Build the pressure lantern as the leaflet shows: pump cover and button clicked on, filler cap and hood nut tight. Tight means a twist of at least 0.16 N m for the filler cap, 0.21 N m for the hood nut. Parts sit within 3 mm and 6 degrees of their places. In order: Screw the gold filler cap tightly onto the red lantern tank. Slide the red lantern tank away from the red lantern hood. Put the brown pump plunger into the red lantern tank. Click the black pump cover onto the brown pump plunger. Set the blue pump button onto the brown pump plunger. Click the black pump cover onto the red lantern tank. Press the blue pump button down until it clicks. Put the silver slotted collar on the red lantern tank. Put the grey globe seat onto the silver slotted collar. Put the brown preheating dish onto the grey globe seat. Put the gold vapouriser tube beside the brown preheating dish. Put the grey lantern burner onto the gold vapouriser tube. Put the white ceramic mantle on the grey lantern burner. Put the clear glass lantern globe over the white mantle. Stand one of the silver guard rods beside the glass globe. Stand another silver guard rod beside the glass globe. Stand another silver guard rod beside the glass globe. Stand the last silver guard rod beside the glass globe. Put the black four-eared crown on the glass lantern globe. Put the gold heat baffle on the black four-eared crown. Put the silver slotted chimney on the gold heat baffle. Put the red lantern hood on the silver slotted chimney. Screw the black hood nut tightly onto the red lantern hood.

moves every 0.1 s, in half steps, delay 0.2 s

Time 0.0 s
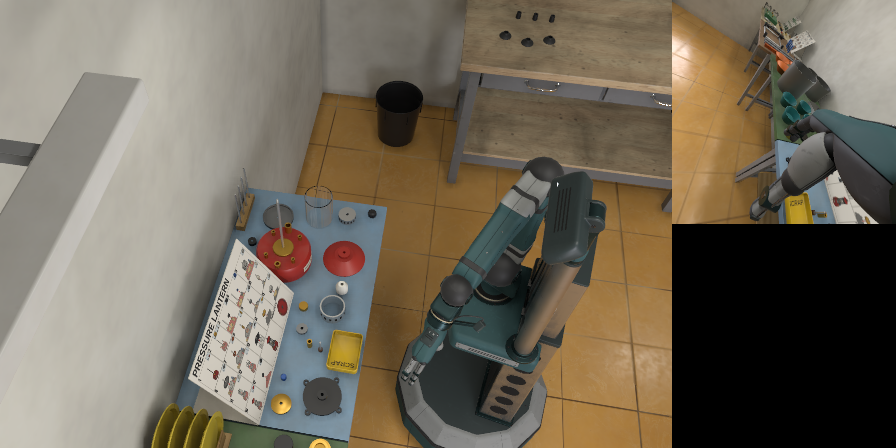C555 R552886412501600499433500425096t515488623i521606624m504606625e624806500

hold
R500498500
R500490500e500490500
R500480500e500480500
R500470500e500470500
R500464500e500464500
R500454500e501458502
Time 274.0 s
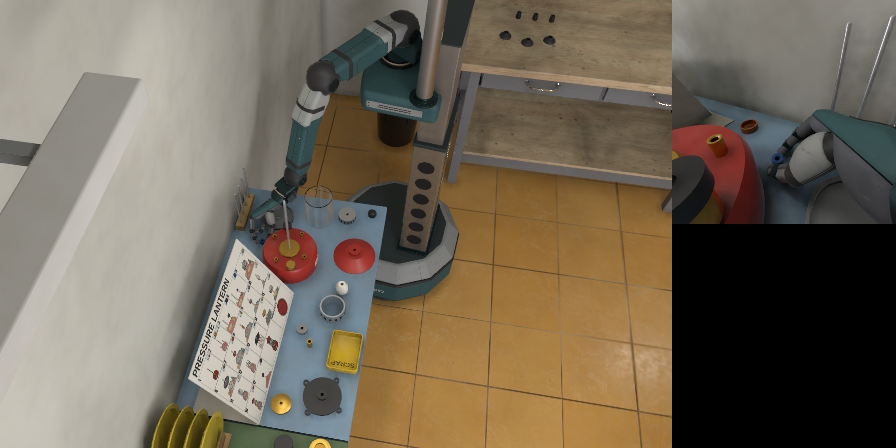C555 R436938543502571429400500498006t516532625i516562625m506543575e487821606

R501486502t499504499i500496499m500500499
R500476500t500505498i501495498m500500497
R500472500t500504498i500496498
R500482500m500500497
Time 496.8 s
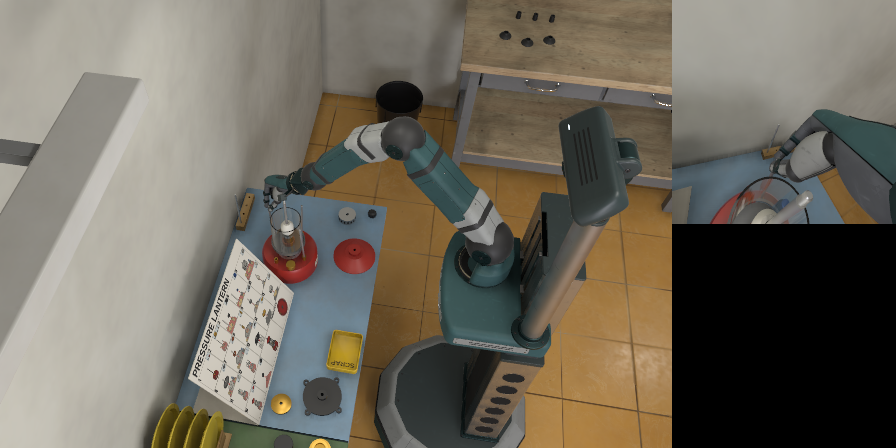C555 R447880534469593479442499582000t515537625i516554626m506544569e535767495

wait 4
R503502501
R505504502
R508508503500502500500
R509508505
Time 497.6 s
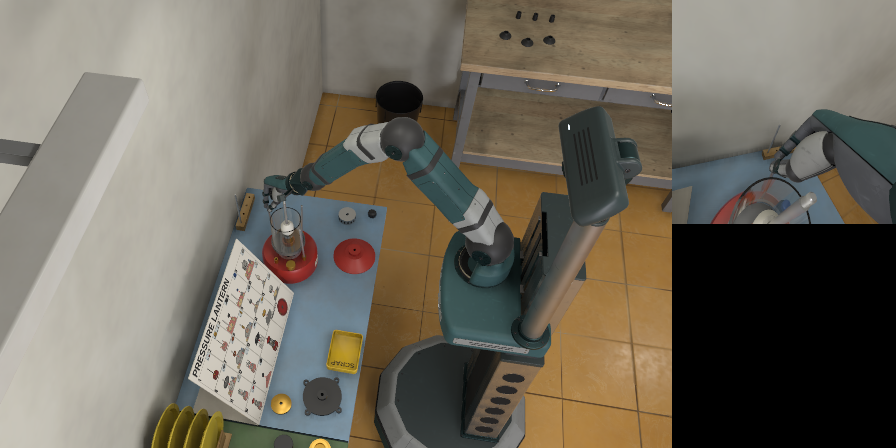C555 R447880534469593480442498581000t515537625i516554626m506544569e534767495

R510506506500502500500
R508504507
R506502508500502500500
R505502506
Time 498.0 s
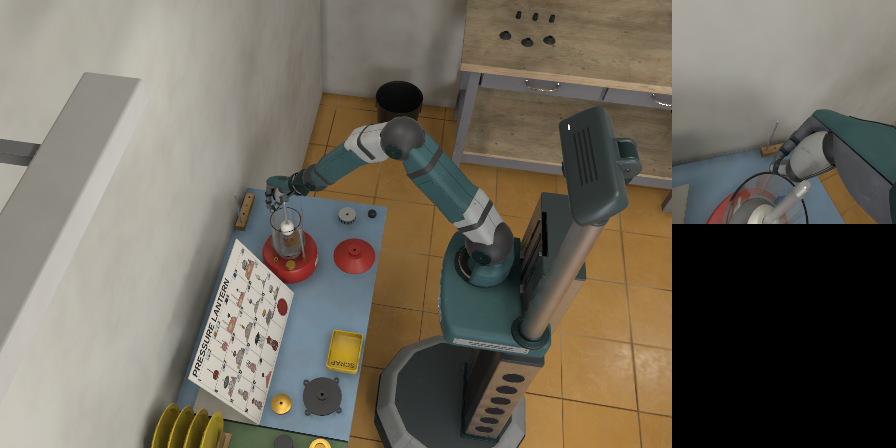C555 R449881535469593480443498582000t515537625i516554626m506544569e534767495

R504500504
hold
hold
hold
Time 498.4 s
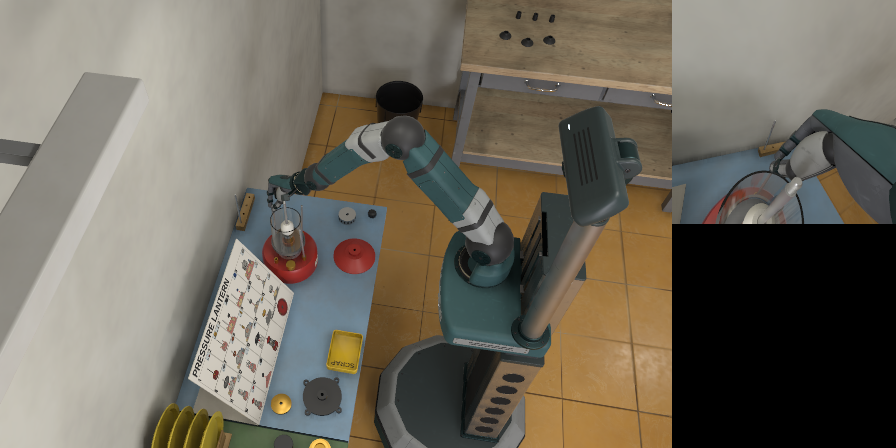C555 R450882536469593480444498583000t515537625i516554626m506544569e535767496

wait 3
Rt501502499i500498499
R500498500t500499500i500499500
Rt500498500i500502500
R500496500t500496500i500504500
Rt500493500i499508499m500500501
R500496500t500495500i499506500m500500502
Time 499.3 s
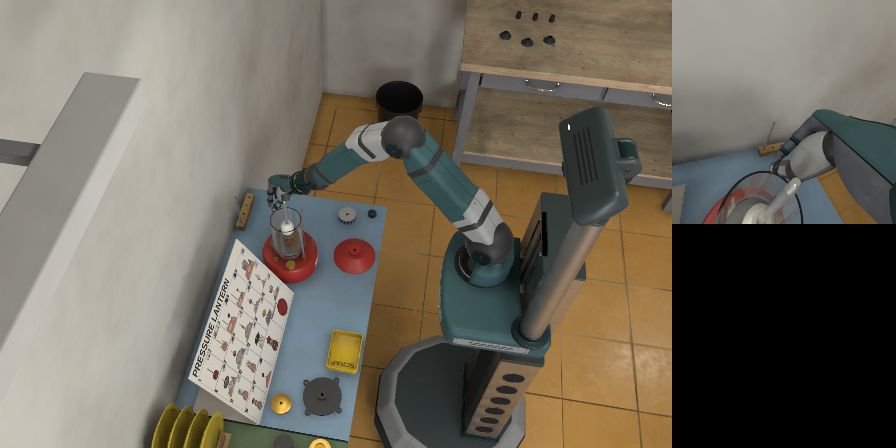C555 R450881536469593480444498583000t515536625i516555626m506544569e535767496

R500492500t500498500i499504500
R500484500i500501500m500500502
R503478501m500500502
R508476503500502500500t500501500m500500502
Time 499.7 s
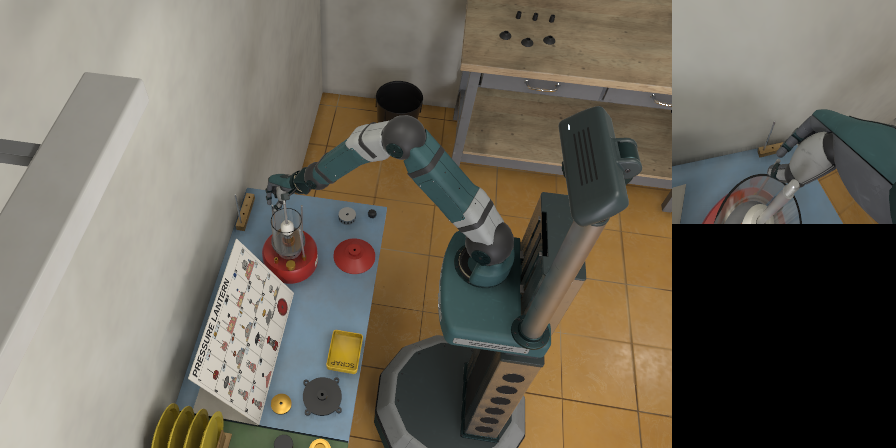C555 R450881536469593480444499583007t515531625i516562626m506544571e535767496

R514482506m500500502
R517488507500504500500
R513496505
hold
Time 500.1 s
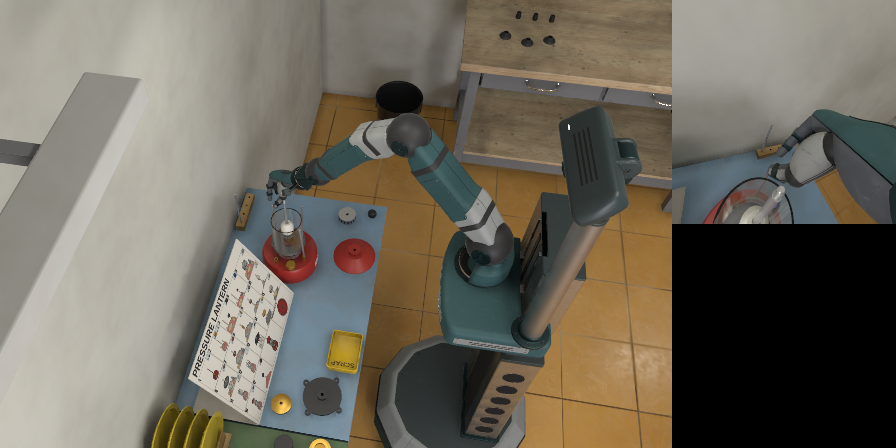C555 R451876536468593481444498583006t515532625i516562626m506544573e538764495

hold
hold
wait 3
R493494508
R482490518501500502500
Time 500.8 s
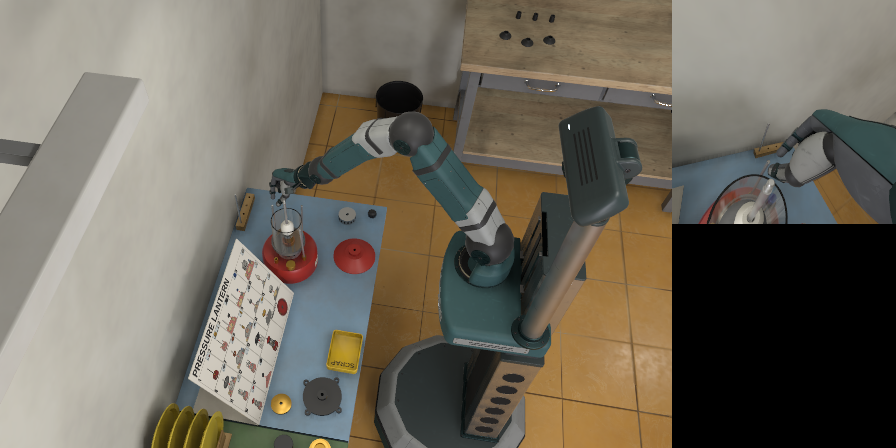C555 R453876537468593481445498584006t515532625i516562626m506544574e539763495

R466490535502502504500
R451496549
R440518559503502501500
R434544561
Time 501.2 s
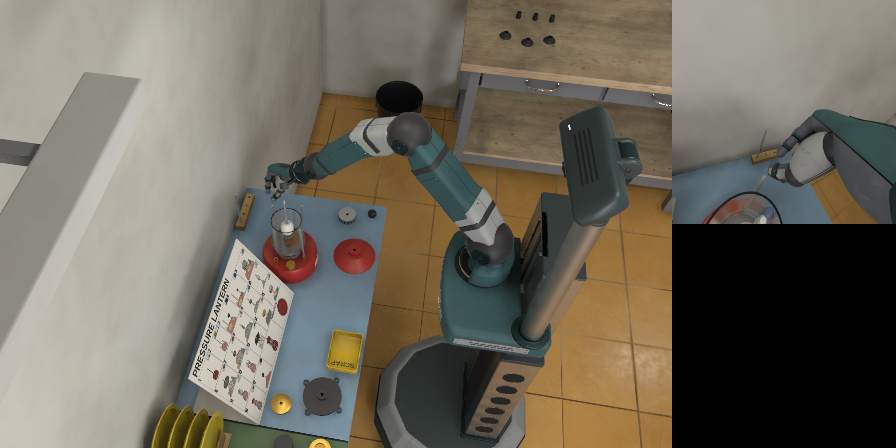C555 R448874542467593482446497584006t515532625i516562626m506544574e538765496

R433564558500502500500
R433572553499502498500
R436566547498500496500
R443554542
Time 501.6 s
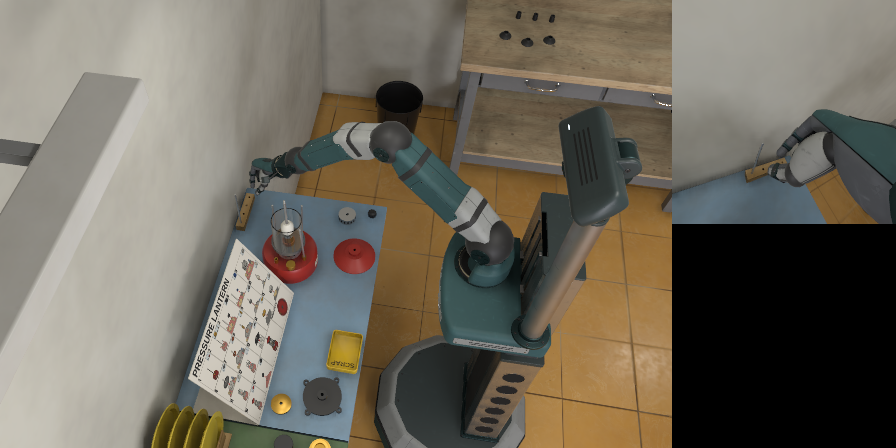C555 R434883553467593482447498585006t515532625i516562626m506544574e529778503

R457536530499500498500
R474522520
R489510510
R497504504
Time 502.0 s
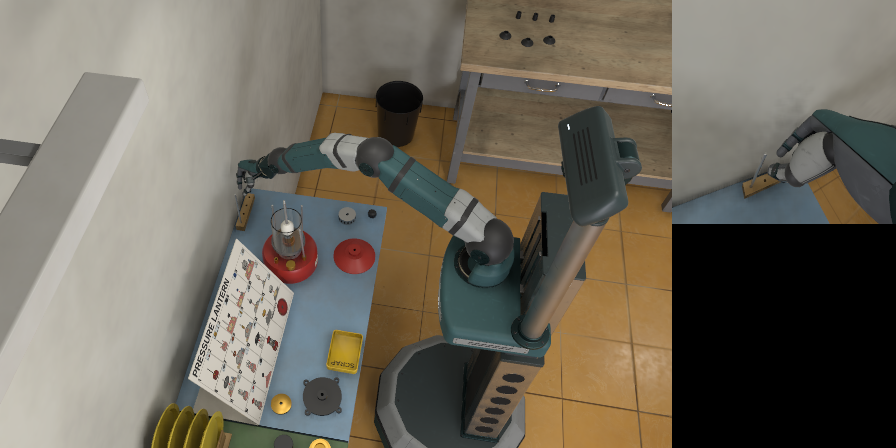C555 R424893560470594481446500584006t515532625i516562626m506544574e521797508

hold
hold
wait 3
R489500496
R477502494500498500500
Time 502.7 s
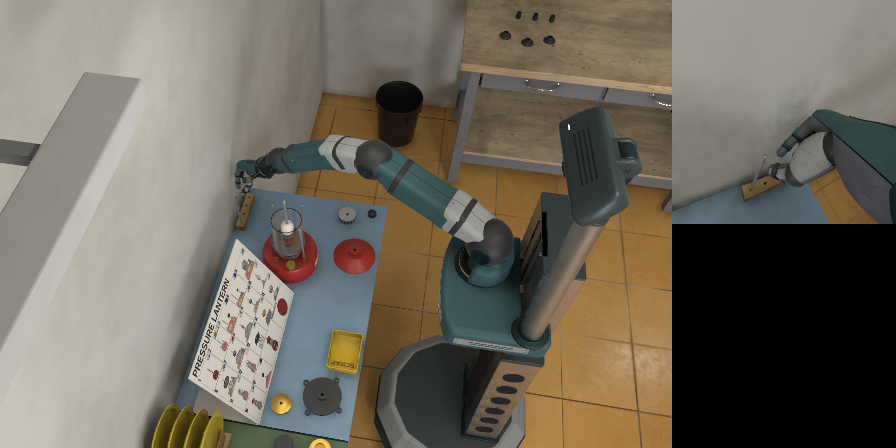C555 R423894561470593481447500585006t515532625i516562626m506544574e521800508

R474514493
R479524495500498500500
R489526496
R495518498
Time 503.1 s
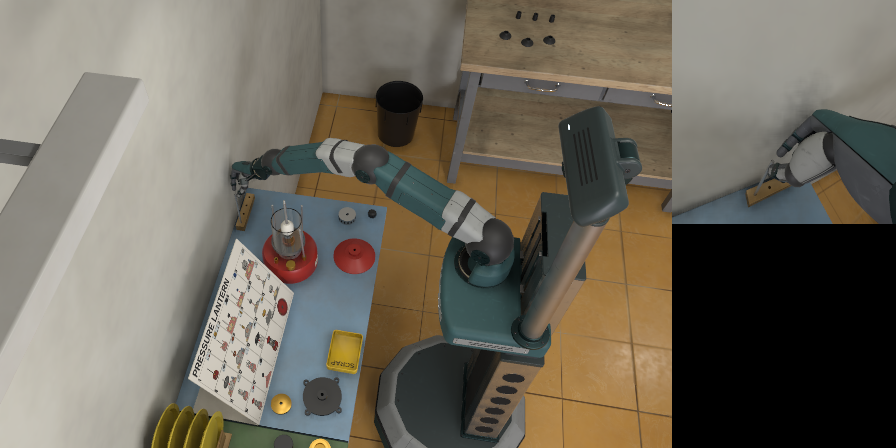C555 R419896560470593480446500584006t515532625i516562626m506544574e519804508

R499510498
hold
hold
R500500500
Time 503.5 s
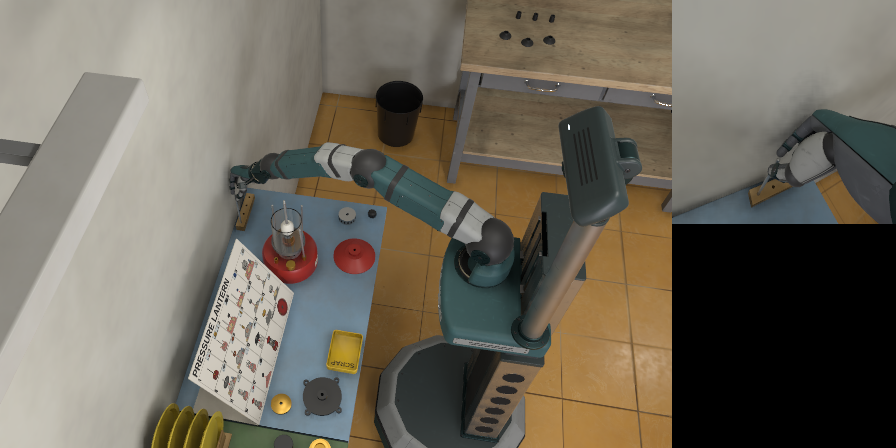C555 R418899560470593480445500584006t515532625i516562626m506544574e518808508

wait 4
Rt500506500i500495500
hold
Rt500506500i500494500
Rt500506500i501494500
Rt500506500i501494500
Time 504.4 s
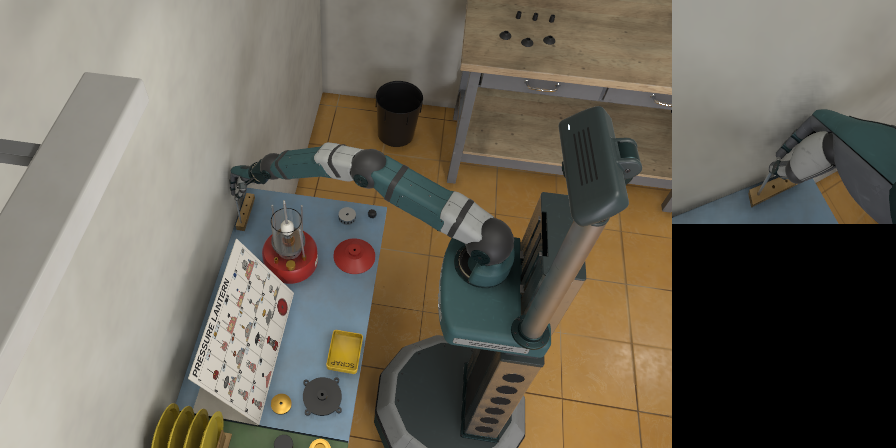C555 R418899560470593480445500584000t515537625i516558626m506544574e518808508

Rt500504498i501496498
Rt500504498i501495498m500500497
hold
Rm500500497
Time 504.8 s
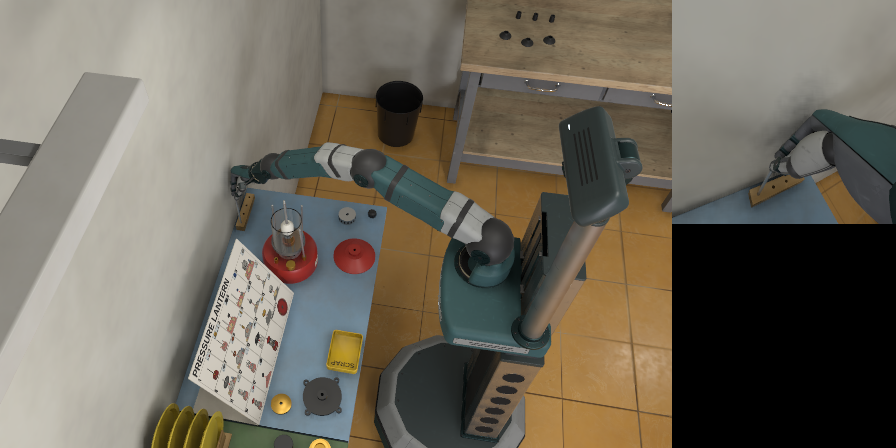C555 R418899560470593480445500584000t515538625i516556626m506544574e518808508

Rm500500497
hold
hold
hold
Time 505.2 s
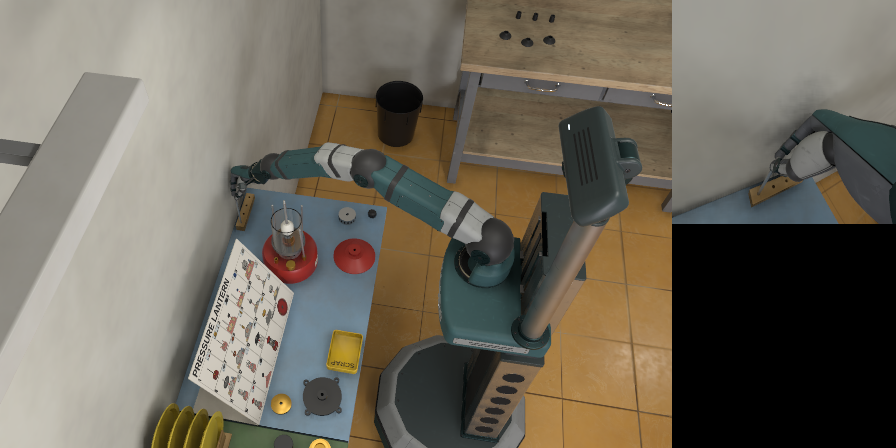C555 R418899560470593480445500584000t515539625i516556626m506544570e518808508

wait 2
R500494500
R500486500
R501474502
R501466502
R501466502
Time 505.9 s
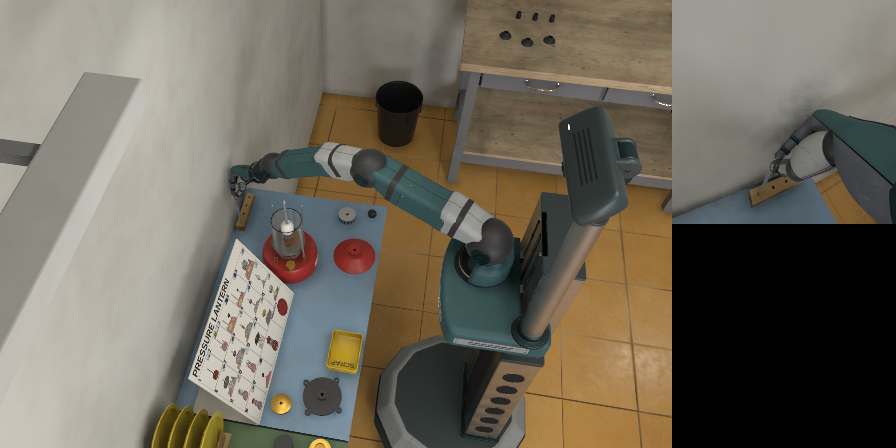C555 R418898560470593480445500584000t515539625i516556626m506544569e518807508

R498474501
R498486501
hold
Rt501504498i500496498m500500499
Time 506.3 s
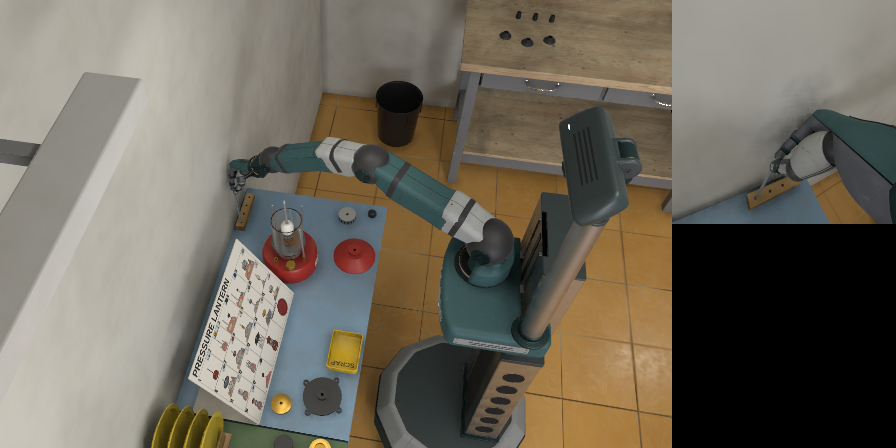C555 R418892560470593480445500584000t515539625i516556626m506544569e519803507

hold
hold
hold
R500498500
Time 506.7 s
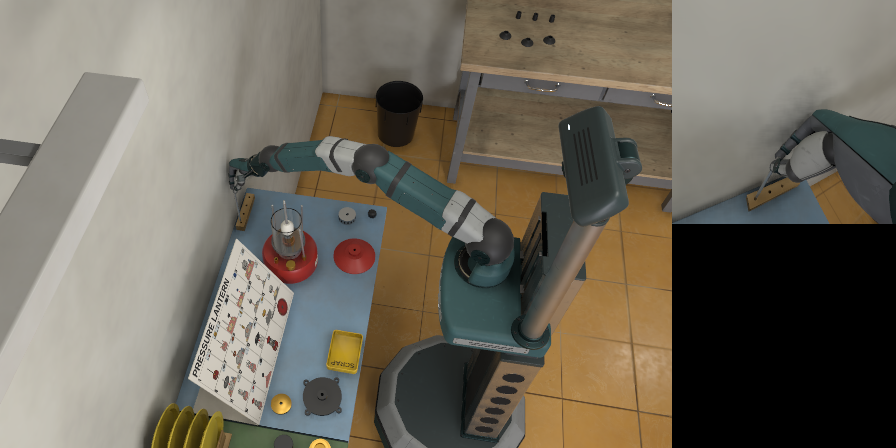C555 R418891560470593480445500584000t515538624i516556625m506544568e519803507

hold
hold
hold
R505494493
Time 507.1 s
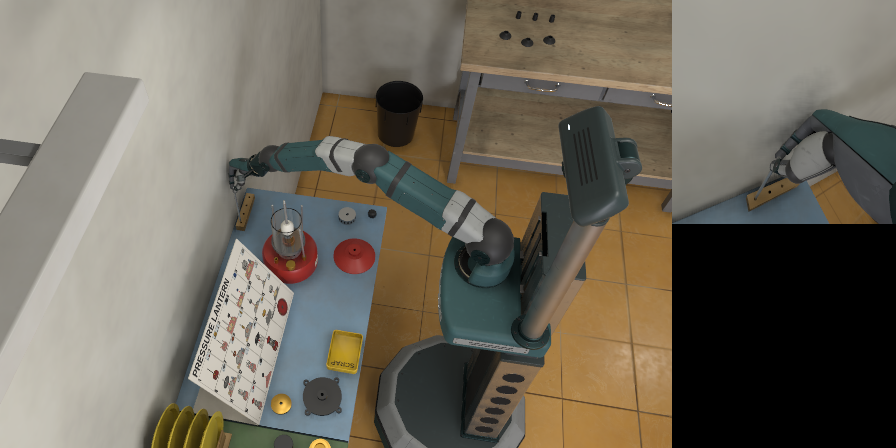C555 R418891560470593480445500584000t515538624i516556625m506544568e519803507

R510486484500498500500
R519470466502496499500
R526460449502492499500
R532450433502490499500
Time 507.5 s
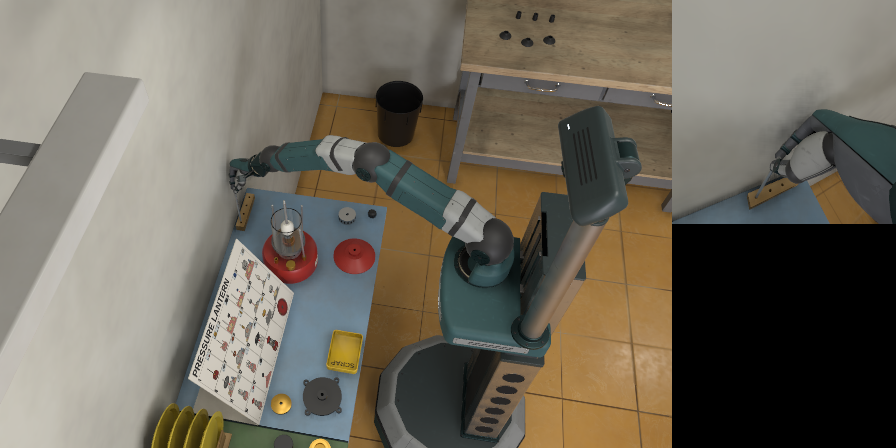C555 R419890559470593480445500584000t515538624i516556625m506544568e520800507

R534450419502488499500
R530456407503484496500
R524468399503482496500
R528482399504482498500
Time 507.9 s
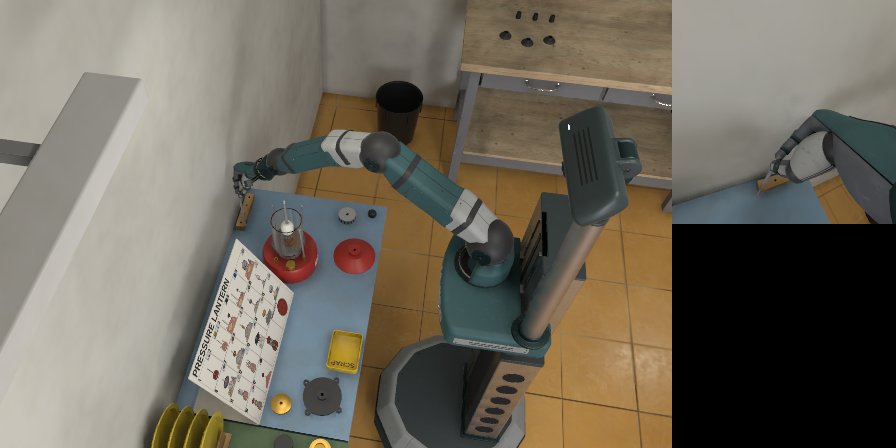C555 R425881546471594480440498580000t515538624i516556625m506544568e524784500

R538490401504484498500
R559490411503486496500
R572486424503490496500
R573486440502492499500
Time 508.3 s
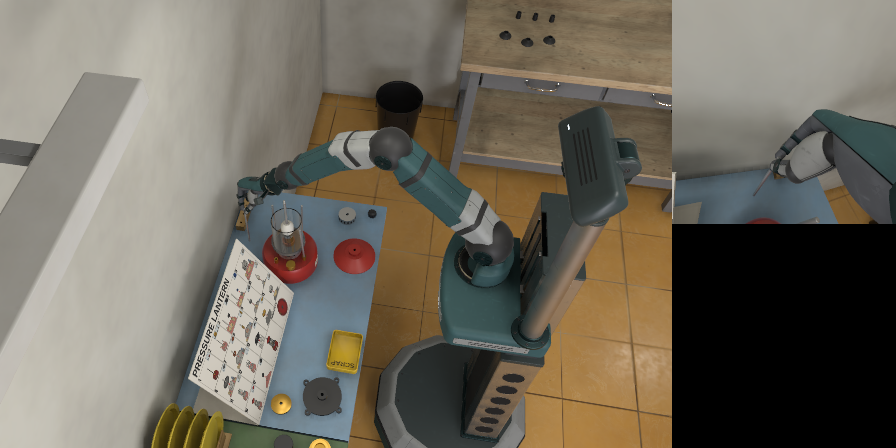C555 R432876527475595480431496572000t516538624i516556625m506544568e529771492

R566486452502494499500
R548490467
R531494480
R513498489
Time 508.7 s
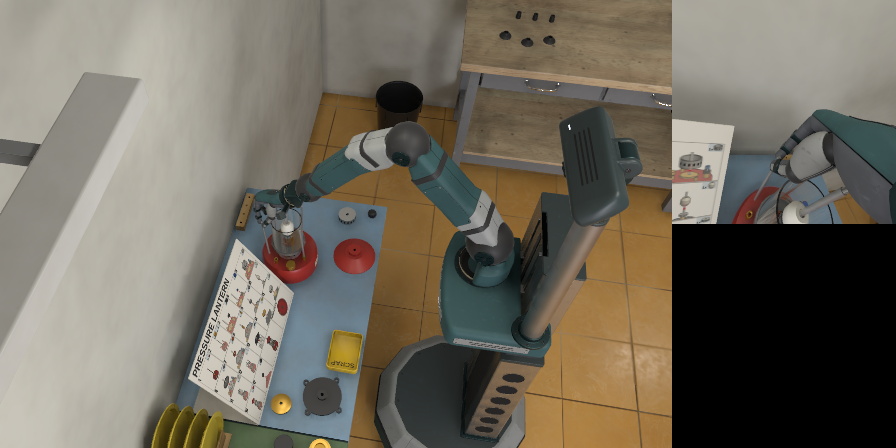C555 R446874514476595481426495568000t516538624i516556625m506544568e537761485

hold
hold
hold
hold
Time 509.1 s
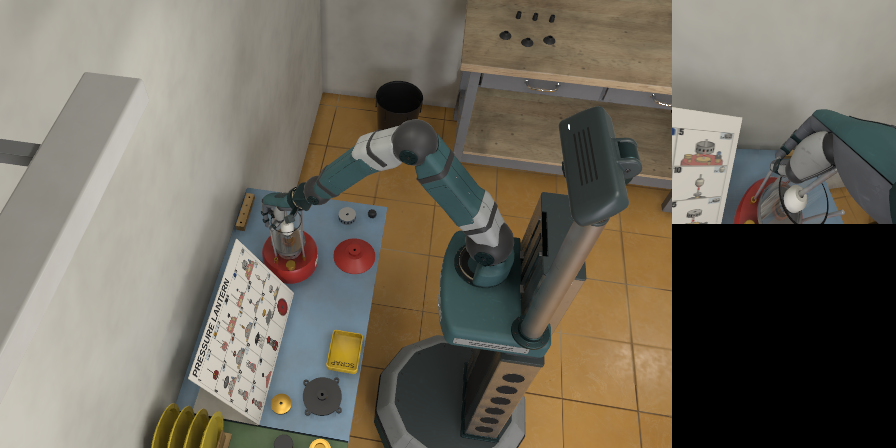C555 R450873511477595480426496567000t516538624i516556625m506544568e540758484

hold
hold
R501502502
R502504504
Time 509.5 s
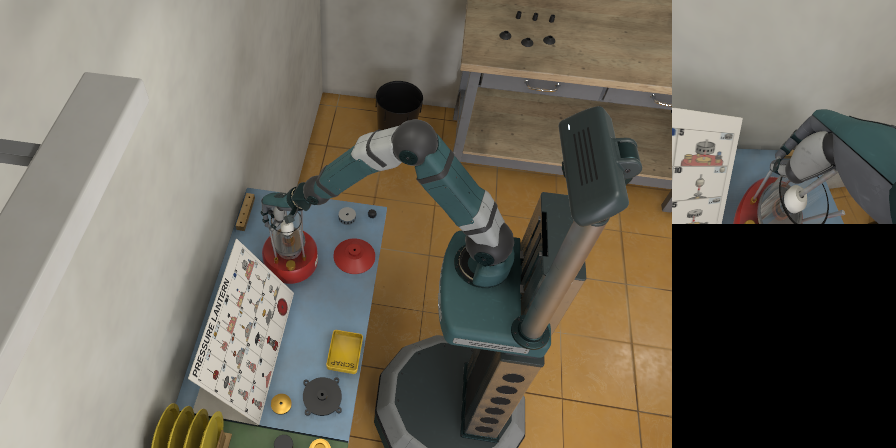C555 R450873511477595480426496567000t516538624i516556625m506544568e540758484

R504508507
R504512507500502500500
R503516505
R502516504
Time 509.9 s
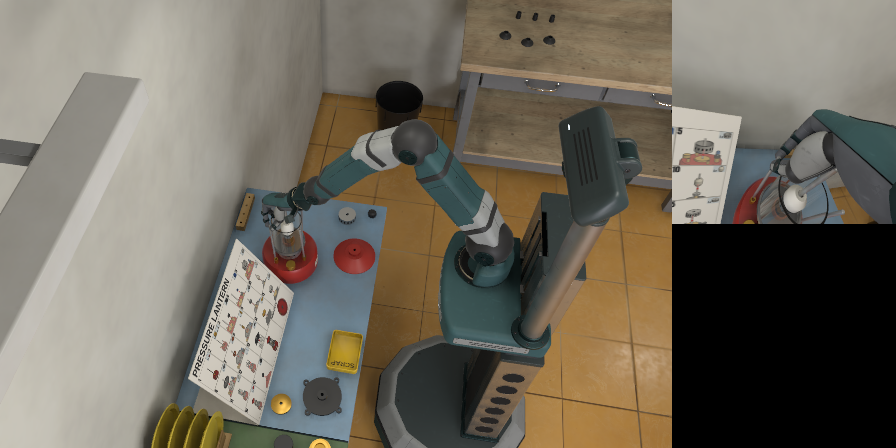C555 R450874512477595480426496567000t516538624i516556625m506544568e539759484

R501512502
R500508500
R500506500
R500506500
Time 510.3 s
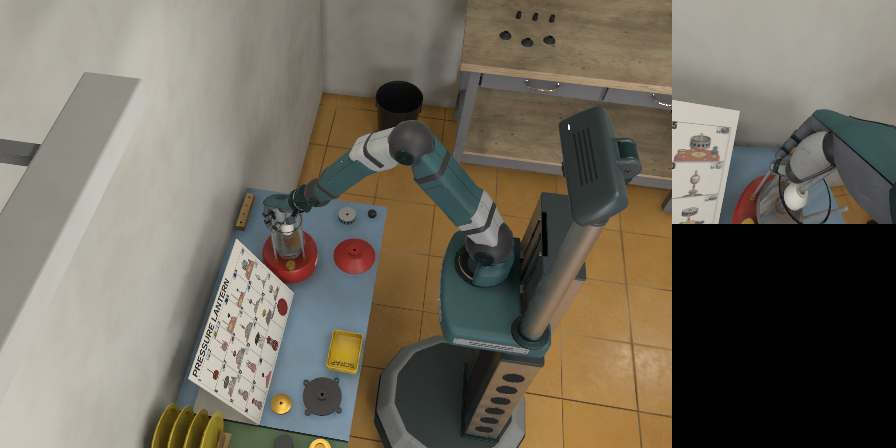C555 R451877513477595480427496568000t516538624i516556625m506544568e538760485

hold
R500502500
hold
hold
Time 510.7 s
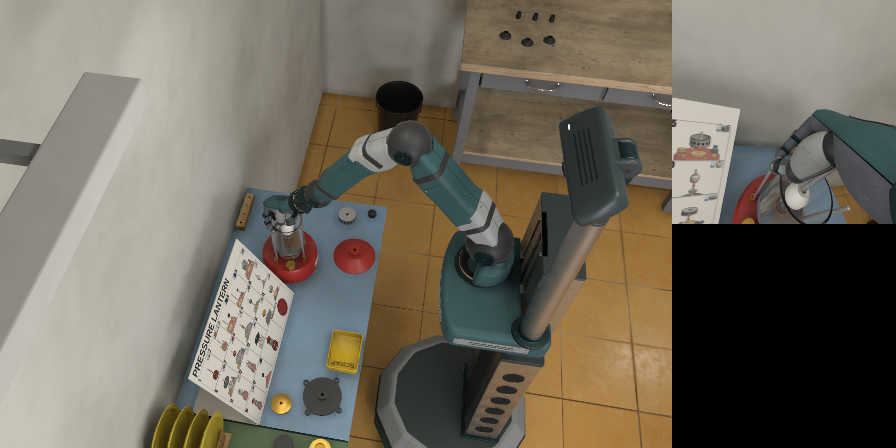C555 R451878513477595480427496568000t516539624i516556625m506544568e537761486

R500502500
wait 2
R500496500
R500490500
R499482498
R498476496
R496478493500498500500
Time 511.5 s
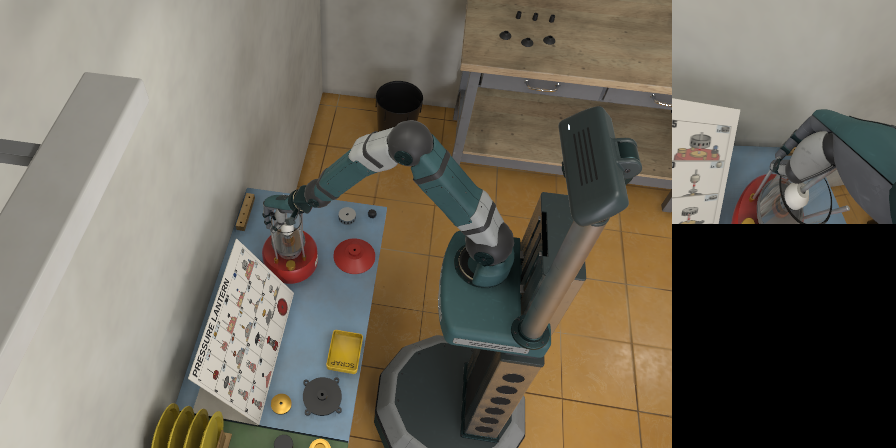C555 R451877513477595480427496568000t516538624i516556625m506544568e538760485

R496486493
R497494495
hold
hold
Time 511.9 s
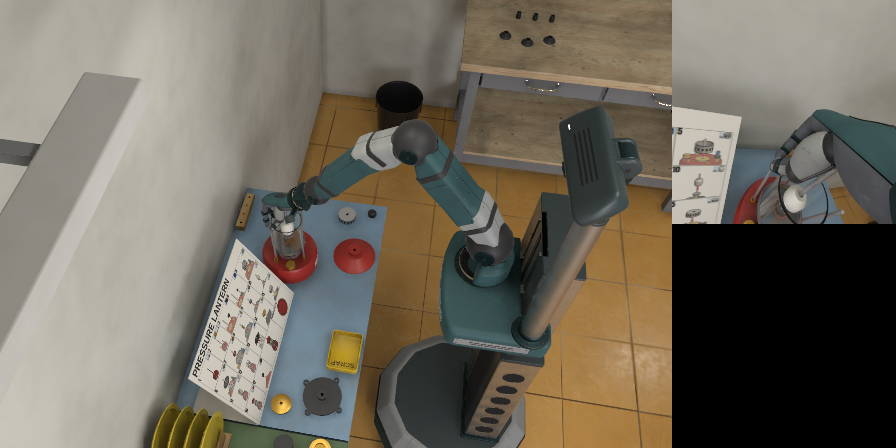C555 R450873512477595480426496567000t516538624i516556625m506544568e539758484

hold
hold
hold
hold
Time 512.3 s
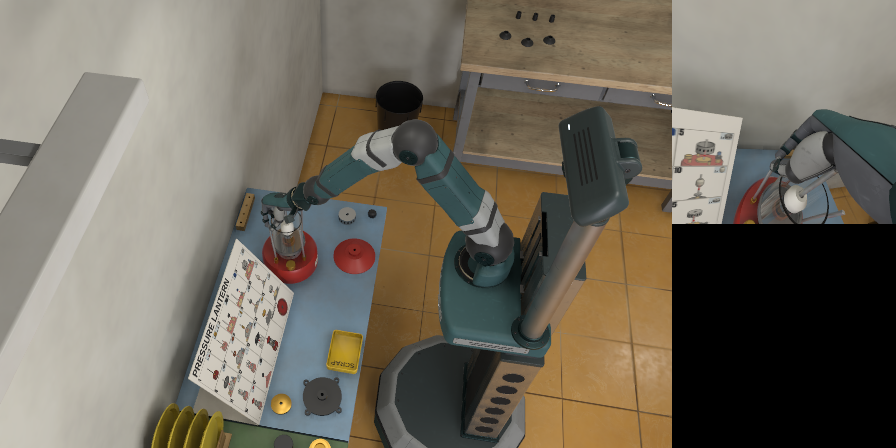C555 R450873511477595480426496567000t516538624i516556625m506544568e540758484

R501502502
R502504504
R501510506
R501514506
